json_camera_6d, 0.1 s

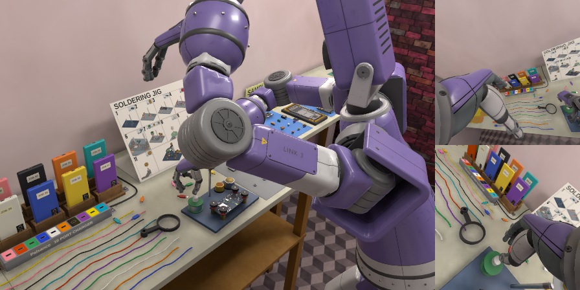R -93 141 1299, -3 85 52, -94 -20 28, 27, tips 15 26 124, 24 68 125, 7 68 125, -10 40 66. L -87 -148 886, -3 85 52, 94 20 -27, 96, tips 15 12 123, 21 -106 124, 4 -106 125, -13 -107 122. Base. Camera 877, 3 -85 -52
{"right": {"position": [-0.093, 0.141, 1.299], "rotation": [-0.347, 0.479, -0.806, -0.938, -0.202, 0.283], "gripper": 0.027, "thumb": [0.015, 0.026, 0.124], "index": [0.024, 0.068, 0.125], "middle": [0.007, 0.068, 0.125], "ring": [-0.010, 0.040, 0.066]}, "left": {"position": [-0.087, -0.148, 0.886], "rotation": [0.336, -0.485, 0.808, 0.941, 0.197, -0.274], "gripper": 0.096, "thumb": [0.015, 0.012, 0.123], "index": [0.021, -0.106, 0.124], "middle": [0.004, -0.106, 0.125], "ring": [-0.013, -0.107, 0.122]}, "base": [0.000, 0.000, 0.000]}

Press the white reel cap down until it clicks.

{"right": {"position": [-0.093, 0.146, 1.302], "rotation": [-0.347, 0.479, -0.806, -0.938, -0.202, 0.283], "gripper": 0.028, "thumb": [0.015, 0.026, 0.124], "index": [0.024, 0.068, 0.125], "middle": [0.007, 0.068, 0.125], "ring": [-0.010, 0.040, 0.066]}, "left": {"position": [-0.088, -0.148, 0.886], "rotation": [0.336, -0.484, 0.808, 0.941, 0.197, -0.274], "gripper": 0.096, "thumb": [0.015, 0.012, 0.123], "index": [0.021, -0.106, 0.124], "middle": [0.004, -0.106, 0.125], "ring": [-0.013, -0.107, 0.122]}, "base": [0.000, 0.000, 0.000]}
